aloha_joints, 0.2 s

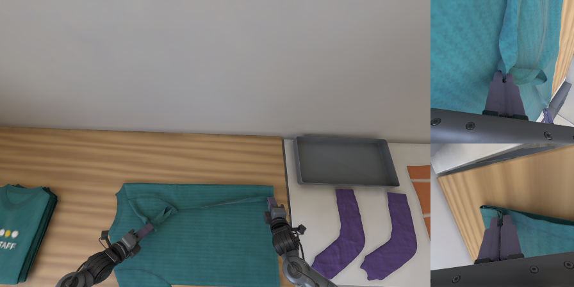R joints -22 40 -50 103 39 -28 -57, 299 -233 26, 71 0 -71, -71 0 -71, 6. L joints -48 6 24 102 -52 -9 -104, 176 271 28, 54 -46 -71, 54 -46 71, 3. Torso joints 592. Base. Head 2 69. Camera 216 2 899, 36 1 -93, 3 -100 0
[-0.839, 0.109, 0.410, 1.781, -0.903, -0.151, -1.814, 0.03, -0.382, 0.690, -0.880, 1.806, 0.678, -0.497, -0.991, 0.06, 0.592, 0.000, 0.000, 0.000, 0.034, 1.200]

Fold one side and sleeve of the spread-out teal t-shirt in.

[-0.839, 0.111, 0.411, 1.780, -0.904, -0.150, -1.812, 0.21, -0.382, 0.690, -0.880, 1.806, 0.678, -0.497, -0.991, 0.21, 0.591, 0.000, 0.000, 0.000, 0.034, 1.200]
